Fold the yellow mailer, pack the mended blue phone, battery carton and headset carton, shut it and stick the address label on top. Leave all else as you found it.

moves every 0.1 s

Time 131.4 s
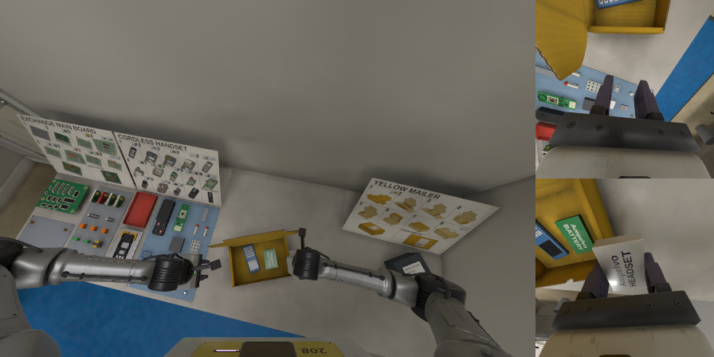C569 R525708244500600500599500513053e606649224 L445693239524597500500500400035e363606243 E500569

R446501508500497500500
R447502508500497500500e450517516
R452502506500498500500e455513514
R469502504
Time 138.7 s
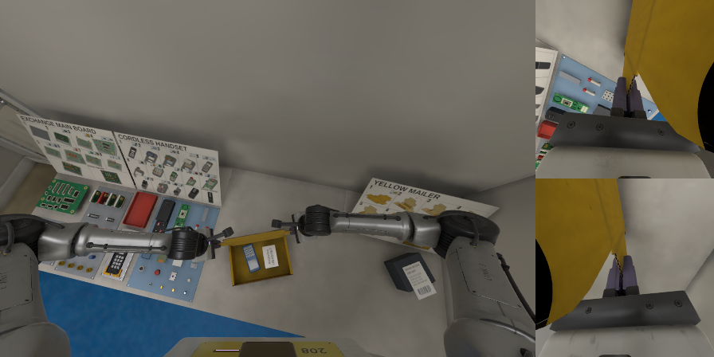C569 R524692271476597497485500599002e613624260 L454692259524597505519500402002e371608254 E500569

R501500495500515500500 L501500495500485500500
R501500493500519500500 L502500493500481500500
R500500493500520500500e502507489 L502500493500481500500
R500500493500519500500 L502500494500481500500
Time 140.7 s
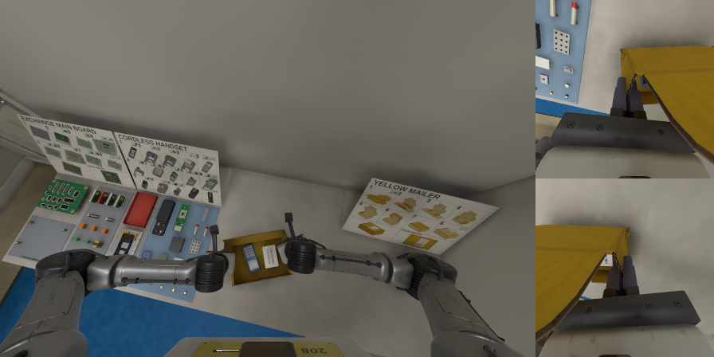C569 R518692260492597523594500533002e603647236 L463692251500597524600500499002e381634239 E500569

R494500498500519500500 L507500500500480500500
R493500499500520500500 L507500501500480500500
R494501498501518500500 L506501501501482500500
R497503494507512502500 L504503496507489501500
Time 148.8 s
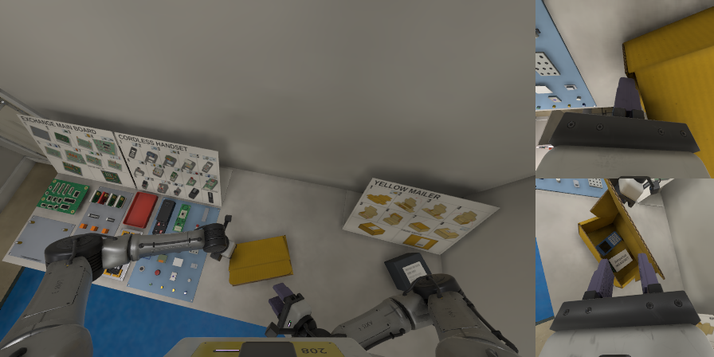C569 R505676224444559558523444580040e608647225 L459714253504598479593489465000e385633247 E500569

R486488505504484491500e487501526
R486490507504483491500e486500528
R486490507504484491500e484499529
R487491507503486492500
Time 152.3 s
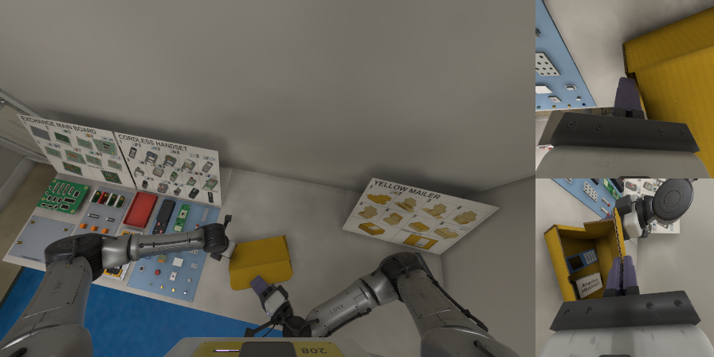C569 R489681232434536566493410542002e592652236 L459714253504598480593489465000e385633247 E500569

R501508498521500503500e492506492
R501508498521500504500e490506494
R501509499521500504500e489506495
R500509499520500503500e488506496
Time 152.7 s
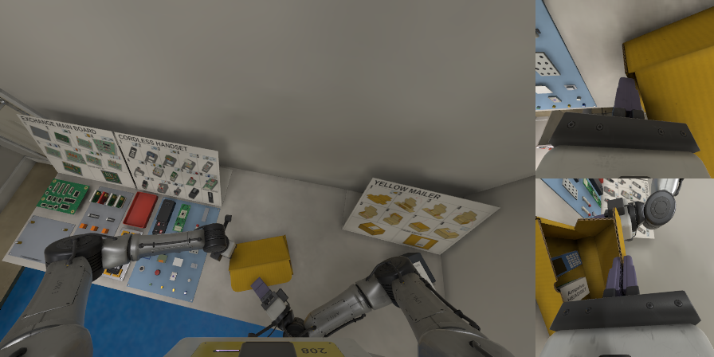C569 R489685230433512573498401514002e589654233 L459714253504598480593489465000e385633247 E500569

R500509500520500503500e486505497
R500509501520500503500e485505498
R500509502521500504500e484505499
R500509502520501504500e483505499
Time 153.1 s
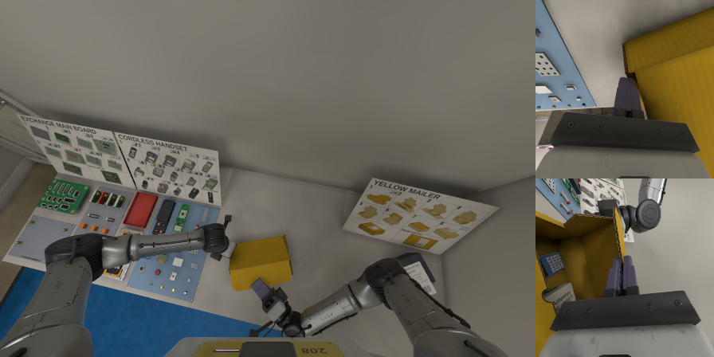C569 R489688230433487573503401485002e583656232 L459714253504598480593489465000e385633247 E500569

R500508503520501503500
R500508504520501503500
R499508505520501504500e485506491
R500508504519501503528e487506489
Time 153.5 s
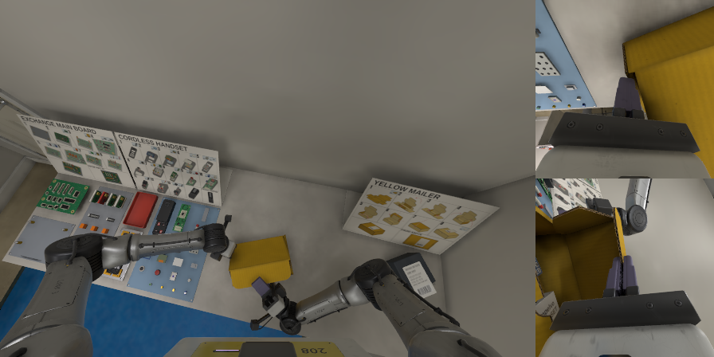C569 R489692231434462566508410456002e576658231 L459714254504598480593489465000e385633247 E500569

R500505503512501502500
R500502502
hold
R500500500499500500500
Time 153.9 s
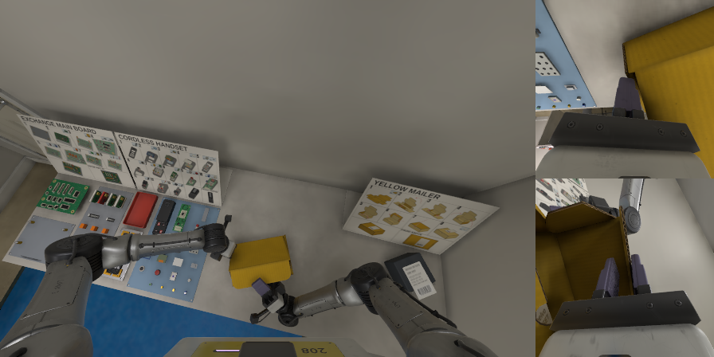C569 R489693232436454561509416447027e574659229 L459714253504598480593489465000e385633247 E500569

hold
R502502498499500500529
R510507490497501499500
R518512481494502498500
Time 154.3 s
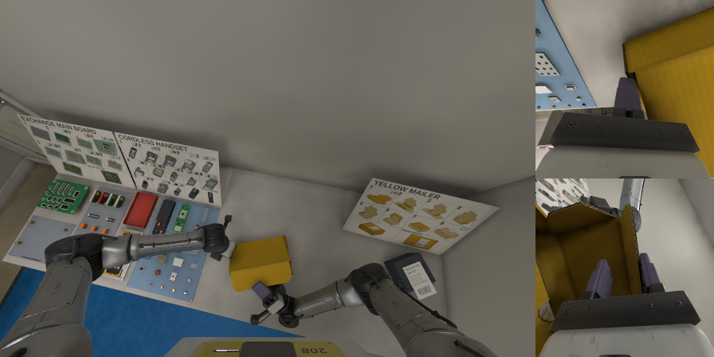C569 R490694231436455562509415448049e575660228 L459714253504598480593489465000e386633247 E500569

R517507479489504496500
R509498484485505495500
R504490488483506495500
R503486488482506495500
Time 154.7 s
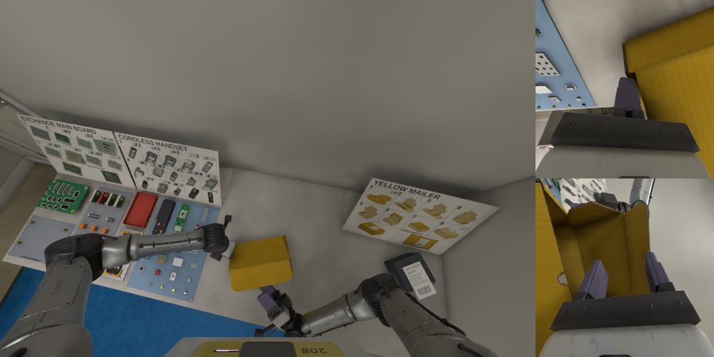C569 R495694224438472573500406465060e582659222 L459714253504598479593489465000e385633247 E500569

R503484489481507494500
R503483491481506494500
R502484495482506494500e513497491
R501485498482506495500e510497493
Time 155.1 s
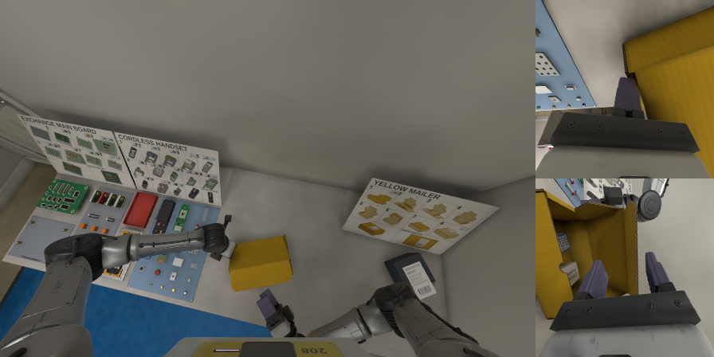C569 R496687220444499583490401492060e589658217 L459714253504598479593489465000e385633247 E500569

R500484502482506495500e508498493
R499484503482506494500e506499492
R499484505482507494500e503500492
R498484506482507495500
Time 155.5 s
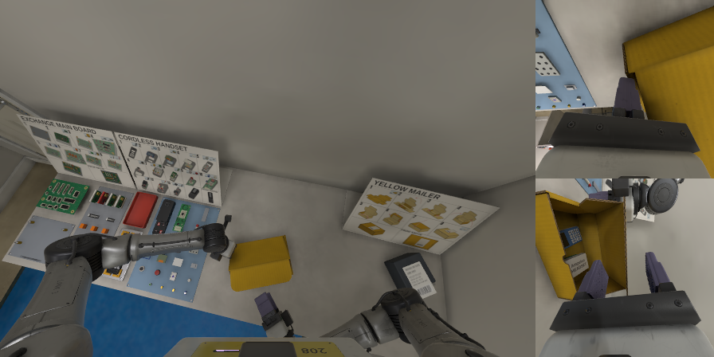C569 R495681221453525584483403519060e592657214 L459714253504598479593489465000e385633247 E500569

R499486507482506495500
R499489507482506494500
R500491508482506494500
R499492509482506494500
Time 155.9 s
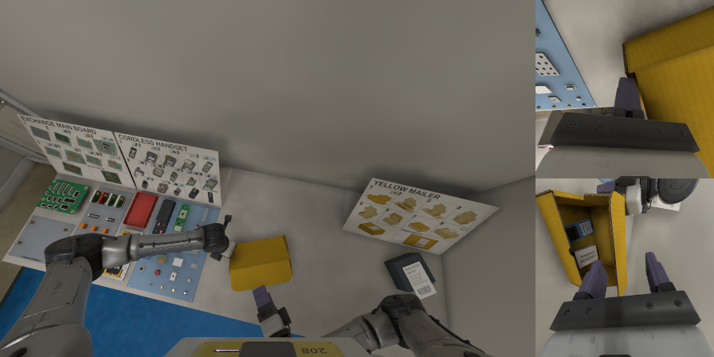C569 R495676224463550578478413545060e590658211 L459714253504598479593489465000e385633247 E500569

R500494511482507494500e488504501
R500494512482507495500e485505503
R499494513482507495500
R499495514482506494500
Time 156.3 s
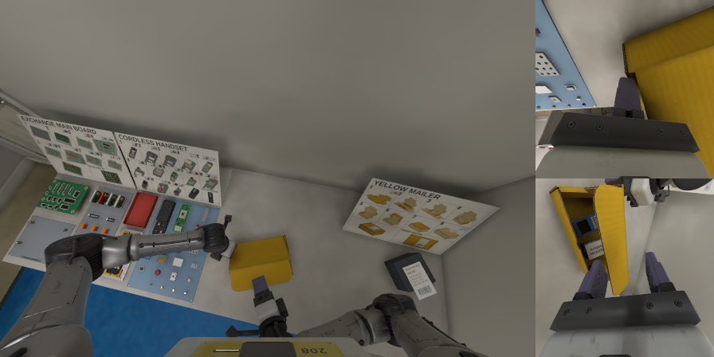C569 R494673229474571565477430567060e585660211 L459714253504598479593489465000e385633247 E500569

R499495516482506494500
R499495517482506494500
R499497518482507494500
R498497518482507494500
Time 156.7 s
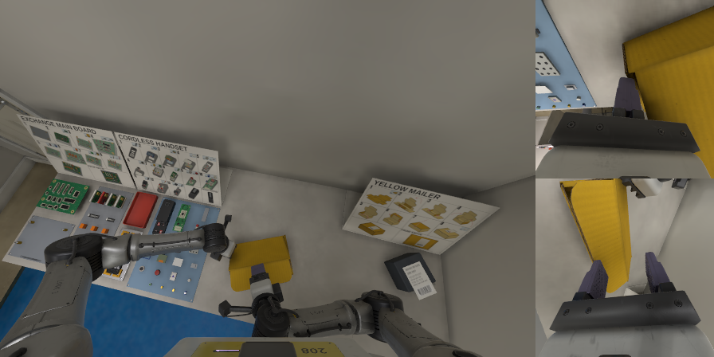C569 R494671236486588546479452585060e576662213 L459714253504598479593489465000e385633247 E500569

R498499519482506494500
R498499518484505495500
R499500512490504497500
R500500506495502499500e490501493
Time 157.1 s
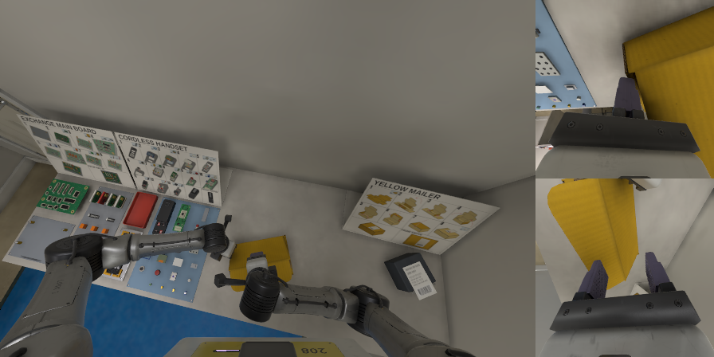C569 R493671243495596527483472595060e567663215 L459714253504598479593489465000e385633247 E500569

Re494501491
hold
hold
hold
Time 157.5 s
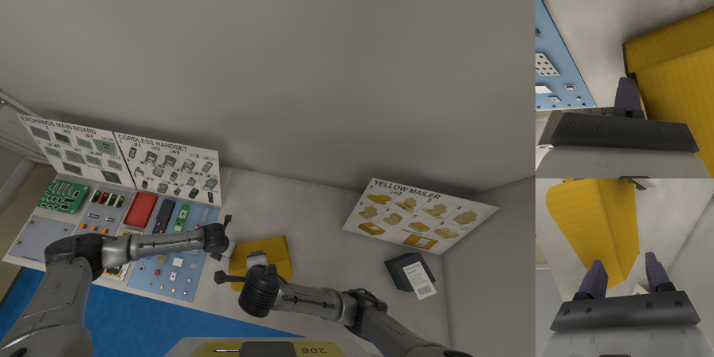C569 R493671244495597525483474595060e566663213 L459714253504598479593489465000e385633247 E500569

R501515495
R502530491
R503536488
R502533490
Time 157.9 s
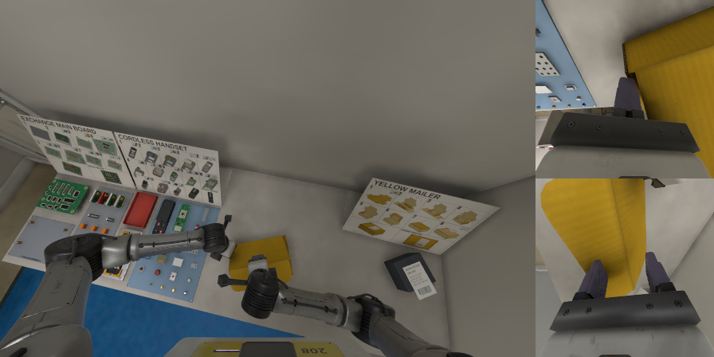C569 R493682240495597526483474595060e570663209 L459714253504598479593489465000e385633247 E500569

R501530495
R501530500
R501530502
R501531502
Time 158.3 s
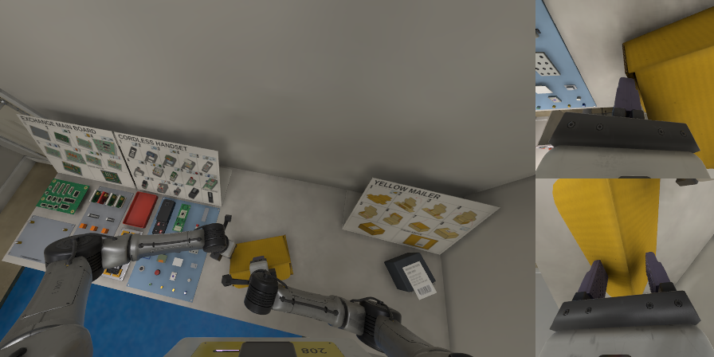C569 R493694239495597525483474595060e573663207 L459714254504598480593489465000e385633247 E500569

R501529502
R500526503
R501522501
R501519500
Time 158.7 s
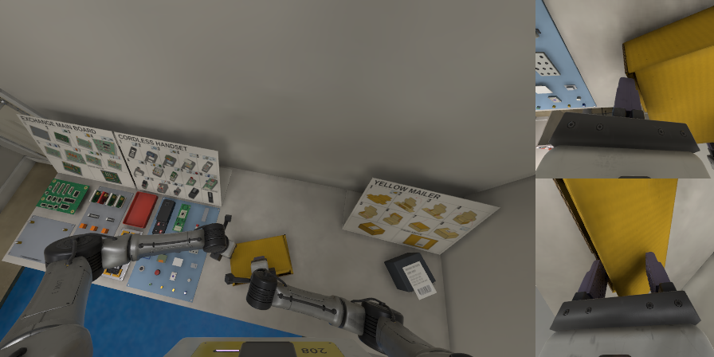C569 R493704239495597525483475595060e574662206 L459714254504598480593489465000e385633247 E500569

R501515498
R501512497
R501510496
R501510495500500499514
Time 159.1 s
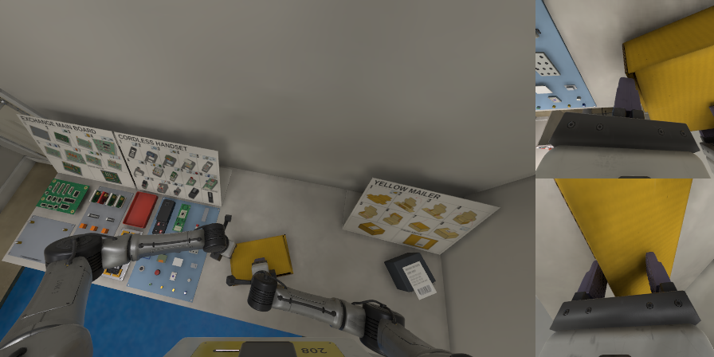C569 R494709238495596526483474595061e575662205 L459714254504598480593489465000e385633247 E500569

R502509488
R504509481
R505511476499500500500
R505513479
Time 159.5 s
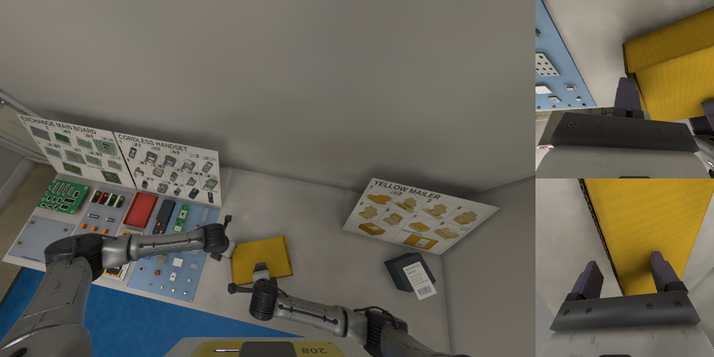C569 R495712231495596526483473595075e576662201 L459714253504598480593489465000e385633247 E500569

R503514484
R502514488
R502512492
R501509495
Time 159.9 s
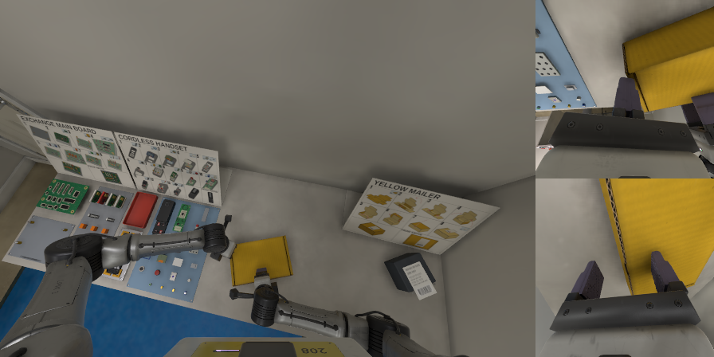C569 R496718227495596526483473595075e577662198 L459714253504598480593489465000e385633247 E500569

R501505497
hold
hold
R506482497500501499460
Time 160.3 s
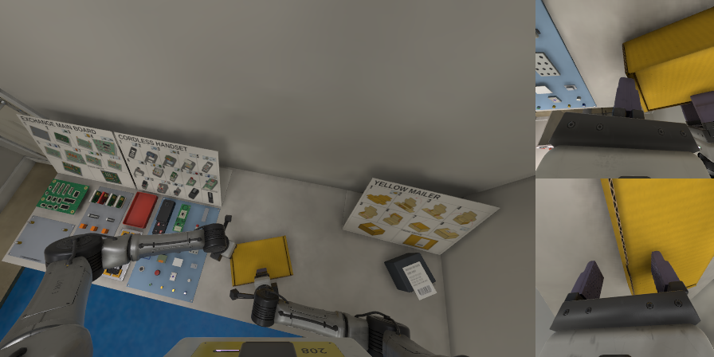C569 R496718227496596526483473595075e577662198 L459714253504598480593489465000e385633247 E500569

R514463496502501499460 L499502500
R527458500505501498460 L499489503500502500500
R540467504507502497500 L499474506500506500500
R548476507507503497500e542485500 L501471507501512498500
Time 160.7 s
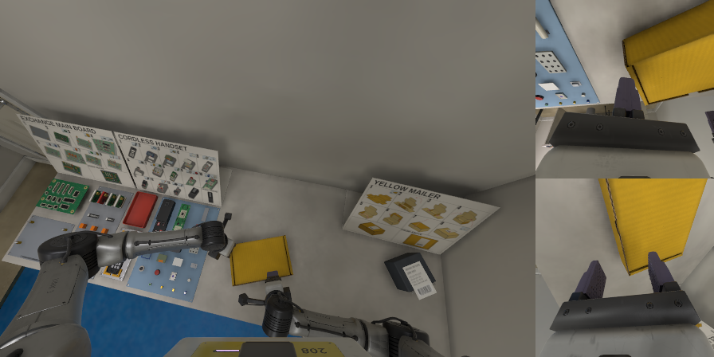C569 R508702227499594533485468593062e587659195 L459707255503598480591489460000e384631248 E500569

R552482507507503497463 L503479506501516497500
R554490507508502496500 L505485504501518497500
R554496504509502496500 L508486505501519497500
R554499502509503496500 L510487505501520496500e506492516
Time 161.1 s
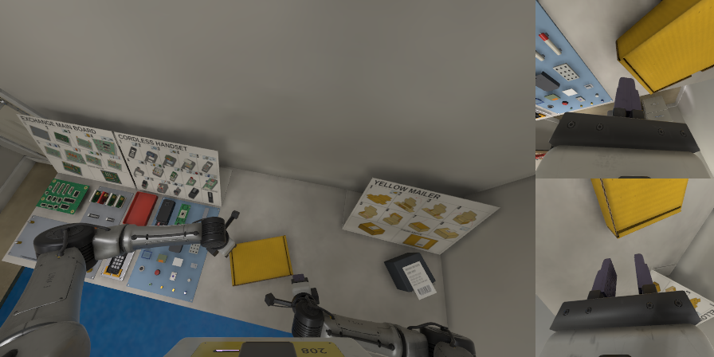C569 R530699229504590543486458590030e605650195 L461701257503598480577485438000e384627253 E500569

R555499501509503496500 L512487506501520496500
R555499499509503496500 L514487507501519496500
R555499498509503497500 L516488507501519497500
R554500495509503497500e536465498 L518489506502519497500
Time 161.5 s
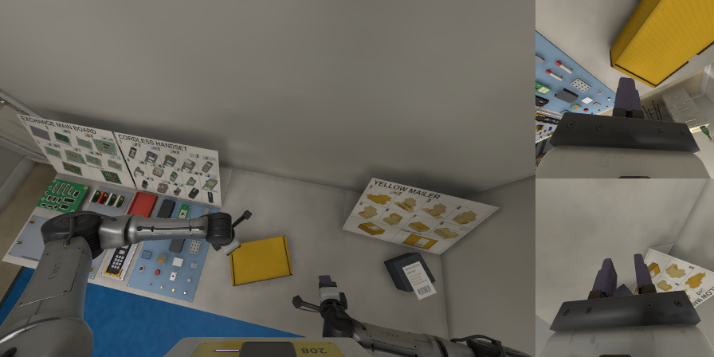C569 R552698228511584554488448584030e623637192 L467696260503598481556483419000e388625260 E500569

R554500494508502496500 L520490506502519497500
R553500493508502496500 L522491507501519496500
R553499493508503496500 L524492507501519496500
R553500491508503496500 L525493508501519496500
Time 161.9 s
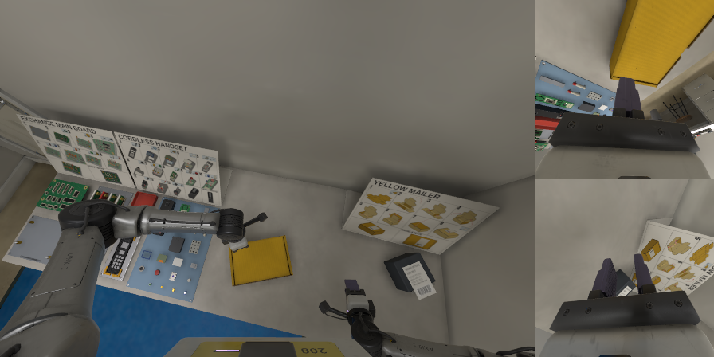C569 R574698226517576562487439578030e635622192 L476692262503598483531483406000e395624266 E500569

R553500490508502497500 L524494507501518497500
R553500488508502497500 L516496505501512498500
R553500488508503497500
R551500486508503496500
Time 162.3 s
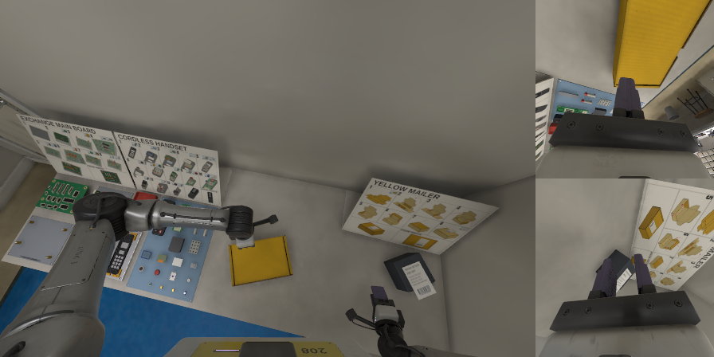C569 R596698221522568570487431571030e642610191 L482691264503599483517483403000e401624271 E500569

R551500485508503496500
R551500484508502497500
R552500484508502497500
R551500483507503496500
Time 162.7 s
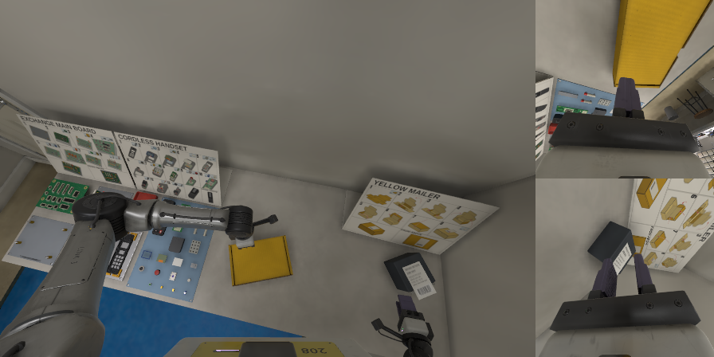C569 R617698214527558577486424563030e645602191 L482691264503599483517483403000e401624271 E500569

R550501482507503496500e502494501
R550501481507502497500
R550501481507502497500
R547501480506503497500
